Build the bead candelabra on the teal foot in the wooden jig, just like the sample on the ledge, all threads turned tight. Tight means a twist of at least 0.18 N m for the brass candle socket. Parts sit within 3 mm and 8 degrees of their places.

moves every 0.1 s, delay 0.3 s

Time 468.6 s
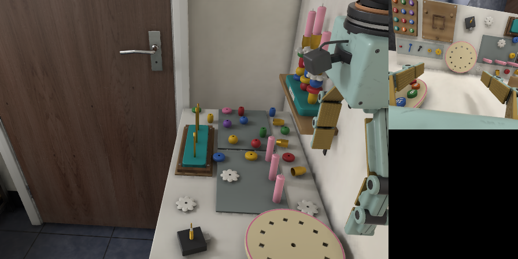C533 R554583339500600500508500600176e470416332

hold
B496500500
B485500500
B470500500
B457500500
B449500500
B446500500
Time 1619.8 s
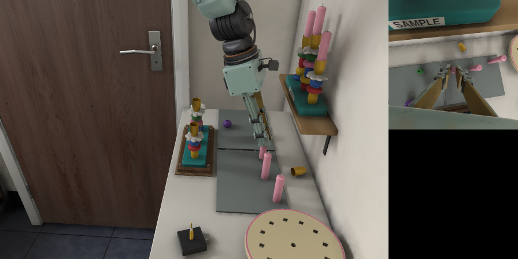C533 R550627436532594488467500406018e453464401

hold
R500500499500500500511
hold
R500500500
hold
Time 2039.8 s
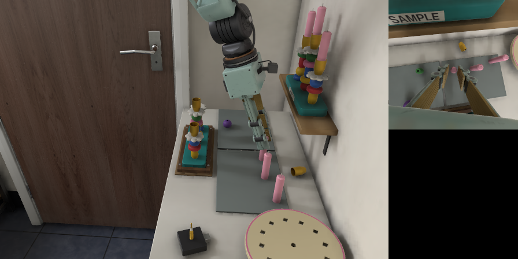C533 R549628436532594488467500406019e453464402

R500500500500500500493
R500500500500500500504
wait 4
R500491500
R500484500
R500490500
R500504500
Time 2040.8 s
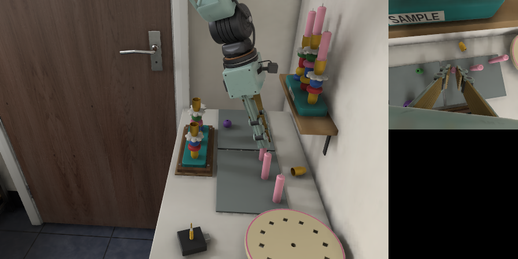C533 R550627436533594488467500406018e452463401

R501512500
R500510500
R500506501
hold
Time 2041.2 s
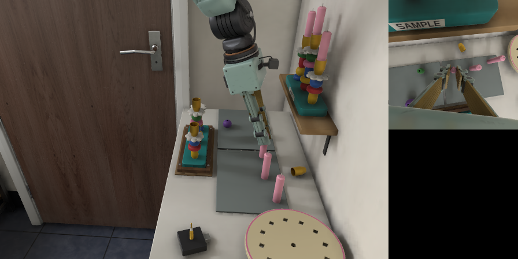C533 R549627436532594488467499406018e452463401

hold
hold
R500501499500500500511
hold
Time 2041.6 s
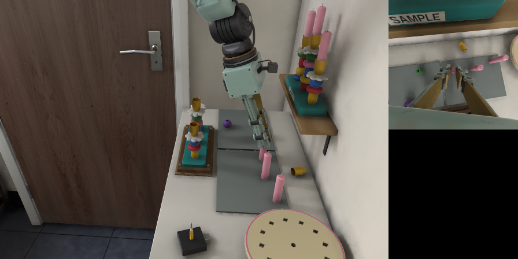C533 R549628436532594488467500406018e453464402

R500500500
hold
hold
hold
hold
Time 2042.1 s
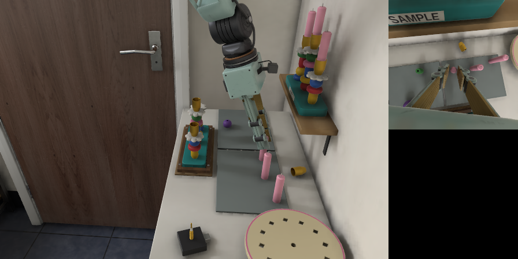C533 R549628436532594488467500406030e453464402

hold
hold
hold
R500483500
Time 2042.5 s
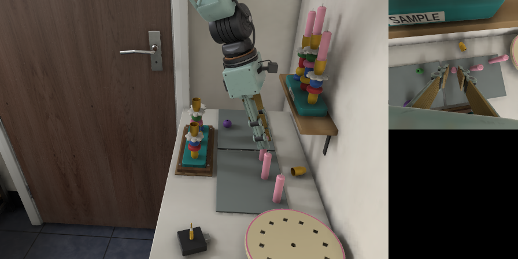C533 R549628436532594488467500406030e453464402

R500467500500500500506
R499466500
R501481500
R501494499500501501500
hold
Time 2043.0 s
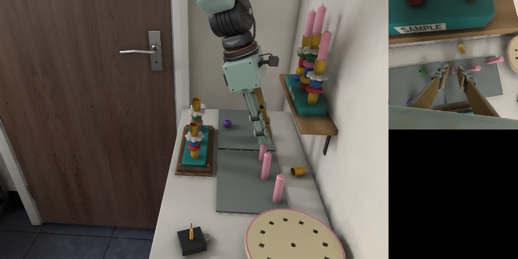C533 R549619436533594489467500406030e449457399

hold
hold
hold
hold
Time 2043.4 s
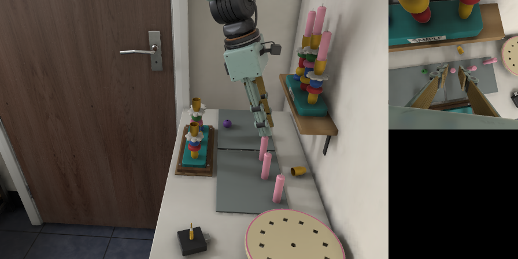C533 R549616436532594489466500406036e449457399

R500515500
R500529500
R501533500
R500522499
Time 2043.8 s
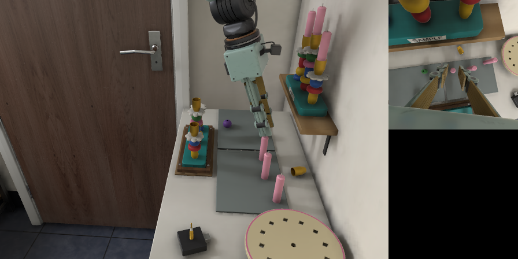C533 R549620436532594489466500406036e450458399

R500510500
hold
hold
R499499500500500500478
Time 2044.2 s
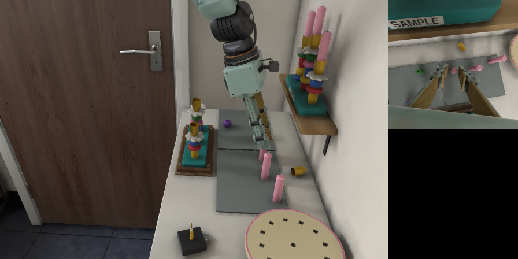C533 R550628436532594488466500406036e453464401

hold
hold
hold
hold
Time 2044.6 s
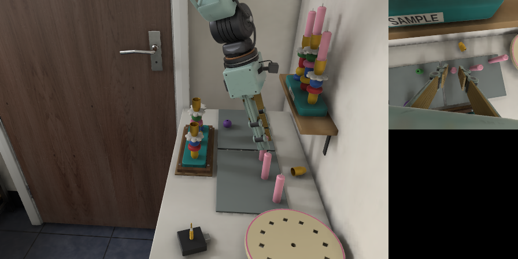C533 R549628436532594488466500406035e453464401

hold
hold
R500500500500500500493
R500500500500500500504
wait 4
R500491500
R500484500
R500490500
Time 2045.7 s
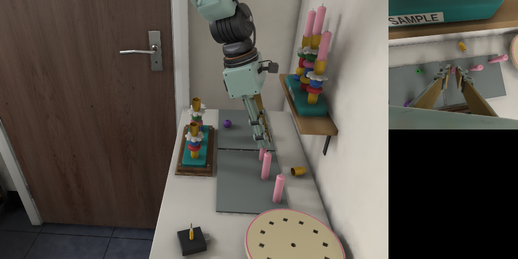C533 R549628436532594488466500406018e453464401

R501504500
R501512500
R500510501
R499506501
